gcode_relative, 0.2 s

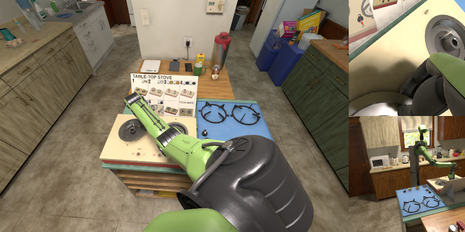R 577 -273 944, 24 36 -90, -58 -69 -43, 0, tips 15 36 124, 23 51 124, 6 52 124, -10 43 56. Base. Head -45 50. Camera 104 -54 1632, 46 -45 -77, -71 -71 0

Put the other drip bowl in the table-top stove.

G91 G1 X0.7 Y-0.7 Z1.1 A0.0 B0.0 C0.0 S6.6
M100 (thumb) -0.3 -3.0 -0.4
M100 (index) 0.9 3.4 -0.2
M100 (middle) 0.0 3.1 0.2
